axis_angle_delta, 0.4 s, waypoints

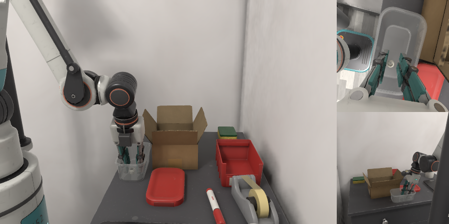R 410 92 36, 0 29 -96, 100 0 0, 28. Camera 578 -648 425, -7 95 -29, 100 7 -2

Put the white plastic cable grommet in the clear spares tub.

position: -0.1 -2.8 8.7; rotation: 0.62 -0.79 -0.02 0.1
